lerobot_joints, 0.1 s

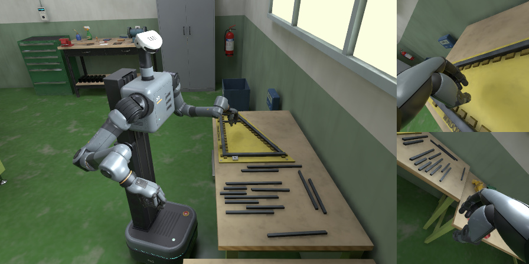R joints -37 35 54 133 79 -82 -21, 299 -518 177, 5 1 -100, 98 18 5, 41, tips 17 18 124, 26 76 125, 6 76 125, -13 41 66. L joints -8 30 -15 126 -15 -107 83, 427 370 78, 3 7 -100, -36 -93 -7, 16, tips 17 -30 124, 25 -63 125, 6 -63 124, -13 -40 66. Torso joints 707. Base. Camera 712 -1133 909, -29 81 -51, 95 31 -4
{"right_j1.pos": -37.4, "right_j2.pos": 35.4, "right_j3.pos": 54.4, "right_j4.pos": 133.1, "right_j5.pos": 78.5, "right_j6.pos": -82.4, "right_j7.pos": -21.5, "right_grip.pos": 43, "right_thumb_x.pos": 16.6, "right_thumb_y.pos": 17.9, "right_thumb_z.pos": 123.8, "right_index_x.pos": 26.2, "right_index_y.pos": 75.7, "right_index_z.pos": 124.6, "right_middle_x.pos": 5.6, "right_middle_y.pos": 75.6, "right_middle_z.pos": 124.9, "right_ring_x.pos": -13.1, "right_ring_y.pos": 40.6, "right_ring_z.pos": 66.2, "left_j1.pos": -7.7, "left_j2.pos": 30.3, "left_j3.pos": -14.9, "left_j4.pos": 126.2, "left_j5.pos": -15.0, "left_j6.pos": -107.4, "left_j7.pos": 83.4, "left_grip.pos": 17, "left_thumb_x.pos": 16.8, "left_thumb_y.pos": -30.3, "left_thumb_z.pos": 123.8, "left_index_x.pos": 24.9, "left_index_y.pos": -62.9, "left_index_z.pos": 124.8, "left_middle_x.pos": 5.6, "left_middle_y.pos": -62.6, "left_middle_z.pos": 124.4, "left_ring_x.pos": -13.1, "left_ring_y.pos": -40.3, "left_ring_z.pos": 66.0, "t1.pos": 707.0, "forward.pos": 0.0, "left.pos": 0.0, "turn_left.pos": 0.0}

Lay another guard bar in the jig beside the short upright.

{"right_j1.pos": -37.4, "right_j2.pos": 35.3, "right_j3.pos": 54.4, "right_j4.pos": 133.0, "right_j5.pos": 78.5, "right_j6.pos": -82.3, "right_j7.pos": -21.5, "right_grip.pos": 43, "right_thumb_x.pos": 16.5, "right_thumb_y.pos": 17.4, "right_thumb_z.pos": 123.0, "right_index_x.pos": 25.8, "right_index_y.pos": 76.4, "right_index_z.pos": 124.6, "right_middle_x.pos": 5.6, "right_middle_y.pos": 75.6, "right_middle_z.pos": 124.9, "right_ring_x.pos": -13.3, "right_ring_y.pos": 40.6, "right_ring_z.pos": 66.3, "left_j1.pos": -6.9, "left_j2.pos": 32.3, "left_j3.pos": -22.8, "left_j4.pos": 129.7, "left_j5.pos": -13.9, "left_j6.pos": -101.4, "left_j7.pos": 77.6, "left_grip.pos": 16, "left_thumb_x.pos": 16.9, "left_thumb_y.pos": -30.4, "left_thumb_z.pos": 123.9, "left_index_x.pos": 24.6, "left_index_y.pos": -62.7, "left_index_z.pos": 124.7, "left_middle_x.pos": 5.6, "left_middle_y.pos": -62.4, "left_middle_z.pos": 124.4, "left_ring_x.pos": -13.3, "left_ring_y.pos": -40.3, "left_ring_z.pos": 66.1, "t1.pos": 707.4, "forward.pos": 0.0, "left.pos": 0.0, "turn_left.pos": 0.0}
